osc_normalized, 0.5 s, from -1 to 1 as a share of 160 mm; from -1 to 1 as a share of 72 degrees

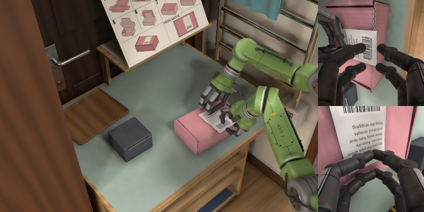R 650 -25 81, 10 58 -81, 11 80 59, 0, tips 18 -2 142, 18 7 146, -18 10 148, -18 1 142. L 532 -12 106, 52 -8 -85, -84 12 -52, 16, tips 18 17 147, 18 -16 147, -18 -16 147, -18 16 147. Base. Camera -29 774 1140, 54 -45 -71, -67 -74 -4

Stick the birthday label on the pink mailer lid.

[0.000, 0.002, 0.000, 0.000, 0.000, 0.000, 1.00, 0.000, 0.071, -0.061, 0.000, -0.106, -0.102, 0.000, -0.105, -0.106, 0.000, 0.099, -0.088, 0.011, 0.005, -0.138, -0.026, -0.211, 0.002, 0.74, 0.000, 0.000, 0.000, 0.000, 0.000, 0.000, 0.000, 0.000, 0.000, 0.000, 0.000, 0.000, 0.000, 0.000, 0.000]
